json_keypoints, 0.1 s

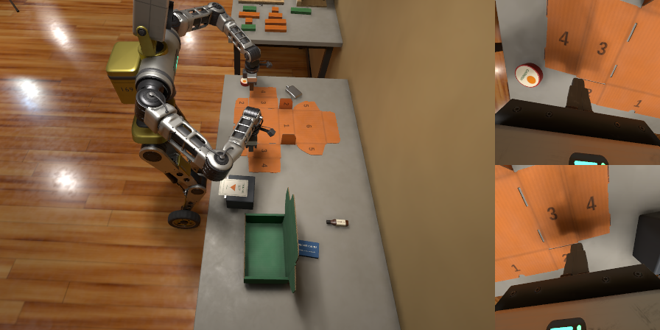R 393 -151 69, 1 -3 -100, -3 -100 3, 0. L 406 234 69, 1 4 -100, -3 -100 -4, 0. Base. Camera 348 -908 1117, 2 54 -84, 100 -2 1
{"right": {"points": [392.0, -147.5, 189.0, 393.0, -141.4, 68.7, 392.4, -161.4, 69.4]}, "left": {"points": [404.8, 229.5, 189.3, 405.6, 223.8, 69.1, 406.2, 243.8, 69.8]}, "base": [0.0, 0.0, 0.000]}

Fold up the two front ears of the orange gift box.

{"right": {"points": [358.3, -149.5, 154.7, 357.9, -150.4, 34.3, 357.3, -170.5, 36.2]}, "left": {"points": [370.9, 233.1, 155.1, 370.8, 234.1, 34.7, 371.5, 254.3, 36.5]}}
